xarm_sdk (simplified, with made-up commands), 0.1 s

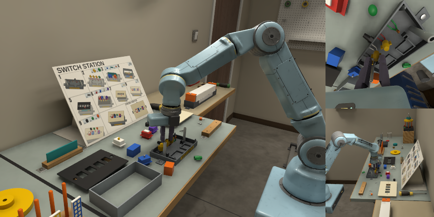R 501 238 53, 0 0 -100, -62 -78 0, 18. Camera 125 903 437, 49 -80 -34, -84 -54 5
arm.set_servo_cartesian([501.2, 238.4, 53.1, 180.0, 0.0, -38.3])
arm.set_gripper_position(218)

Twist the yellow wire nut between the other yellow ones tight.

arm.set_servo_cartesian([504.7, 236.4, 53.2, 179.9, 0.0, -11.1])
